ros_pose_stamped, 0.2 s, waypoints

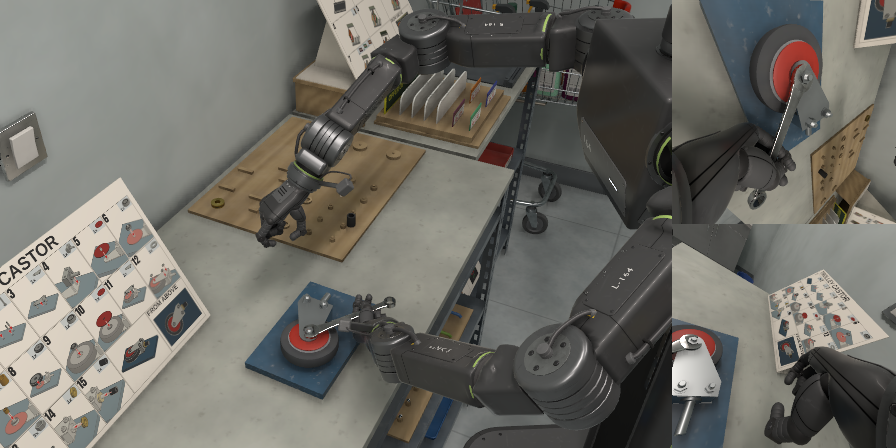R 625 -82 141, 0 0 -100, 90 43 0, 15, tips 14 20 91, 14 59 91, 5 36 62, -9 34 56, -18 33 50. L 487 1 80, -1 -99 15, -24 15 96, 0, tips 14 -52 95, 19 -44 103, 4 -34 97, -8 -34 56, -18 -33 50. Base. Camera 580 904 938, -4 -79 -61, -100 5 0
right_pose: {position: {x: 0.6253, y: -0.0819, z: 0.1412}, orientation: {x: 0.533, y: 0.846, z: 0.000, w: 0.001}}
right_gripper: {position: 0.0150}
right_thumb: {thumb_x: 0.0142, thumb_y: 0.0199, thumb_z: 0.0907}
right_index: {index_x: 0.0140, index_y: 0.0587, index_z: 0.0915}
right_middle: {middle_x: 0.0051, middle_y: 0.0362, middle_z: 0.0620}
right_ring: {ring_x: -0.0088, ring_y: 0.0335, ring_z: 0.0555}
right_little: {little_x: -0.0181, little_y: 0.0326, little_z: 0.0500}
left_pose: {position: {x: 0.4873, y: 0.0013, z: 0.0803}, orientation: {x: 0.648, y: -0.082, z: 0.088, w: 0.752}}
left_gripper: {position: 0.0000}
left_thumb: {thumb_x: 0.0136, thumb_y: -0.0523, thumb_z: 0.0949}
left_index: {index_x: 0.0193, index_y: -0.0441, index_z: 0.1032}
left_middle: {middle_x: 0.0042, middle_y: -0.0337, middle_z: 0.0970}
left_ring: {ring_x: -0.0082, ring_y: -0.0336, ring_z: 0.0556}
left_little: {little_x: -0.0175, little_y: -0.0327, little_z: 0.0499}
base: {forward: 0.0000, left: 0.0000, turn_left: 0.000}

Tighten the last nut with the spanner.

right_pose: {position: {x: 0.6254, y: -0.0820, z: 0.1412}, orientation: {x: 0.533, y: 0.846, z: 0.000, w: 0.000}}
right_gripper: {position: 0.0151}
right_thumb: {thumb_x: 0.0134, thumb_y: 0.0201, thumb_z: 0.0905}
right_index: {index_x: 0.0140, index_y: 0.0589, index_z: 0.0915}
right_middle: {middle_x: 0.0052, middle_y: 0.0362, middle_z: 0.0621}
right_ring: {ring_x: -0.0088, ring_y: 0.0336, ring_z: 0.0555}
right_little: {little_x: -0.0179, little_y: 0.0326, little_z: 0.0500}
left_pose: {position: {x: 0.4923, y: 0.0064, z: 0.0768}, orientation: {x: 0.674, y: 0.003, z: 0.091, w: 0.733}}
left_gripper: {position: 0.0111}
left_thumb: {thumb_x: 0.0128, thumb_y: -0.0270, thumb_z: 0.1040}
left_index: {index_x: 0.0203, index_y: -0.0512, index_z: 0.1052}
left_middle: {middle_x: 0.0054, middle_y: -0.0508, middle_z: 0.1054}
left_ring: {ring_x: -0.0083, ring_y: -0.0335, ring_z: 0.0550}
left_little: {little_x: -0.0173, little_y: -0.0326, little_z: 0.0500}
base: {forward: 0.0000, left: 0.0001, turn_left: 0.000}
